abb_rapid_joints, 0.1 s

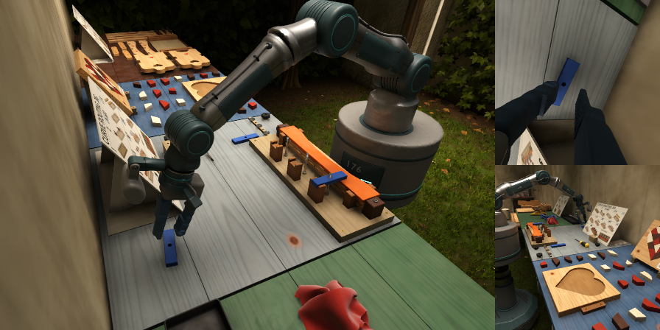R joints 13 61 60 -5 39 102, 810 -200 66, 32 -13 -94, 87 -36 35, 33. Torso joints 173. Base. Camera 1054 260 597, -62 -53 -58, -66 75 3
MoveAbsJ [13.5,61.1,59.9,-4.6,38.8,102.2], vmax, fine, tool0;
g_MoveTo 33.0;
Set_torso [172.9];
Set_base [0.0,0.0,0.0];

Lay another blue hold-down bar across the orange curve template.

MoveAbsJ [14.7,63.4,55.2,1.4,43.8,106.7], vmax, fine, tool0;
Set_base [0.1,0.1,0.0];
